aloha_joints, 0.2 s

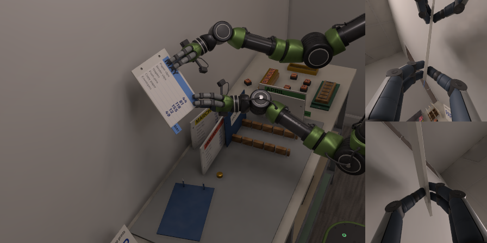R joints -26 53 59 39 -48 -89, 739 294 531, 6 98 16, -78 -5 63, 0, tips 0 -8 144, 12 8 146, -12 9 147. L joints -8 6 104 -65 -40 99, 656 313 423, 49 72 49, 80 -15 -58, 0, tips 0 8 144, 12 -9 146, -12 -9 146. Torso joints 738. Base. Camera 97 1275 1243, 42 -65 -63, -88 -47 -10
[-0.146, 0.107, 1.821, -1.131, -0.701, 1.721, 0.00, 0.000, 0.008, 0.144, 0.012, -0.009, 0.146, -0.012, -0.009, 0.146, -0.460, 0.929, 1.036, 0.674, -0.838, -1.560, 0.00, 0.000, -0.008, 0.144, 0.012, 0.008, 0.146, -0.012, 0.009, 0.147, 0.738, 0.000, 0.000, 0.000]

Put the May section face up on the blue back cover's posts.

[-0.146, 0.106, 1.821, -1.130, -0.701, 1.721, 0.00, 0.000, -0.012, 0.133, 0.012, 0.008, 0.139, -0.012, 0.008, 0.139, -0.460, 0.929, 1.036, 0.678, -0.836, -1.560, 0.00, 0.000, -0.007, 0.144, 0.012, 0.007, 0.146, -0.012, 0.008, 0.147, 0.738, 0.000, 0.000, 0.000]
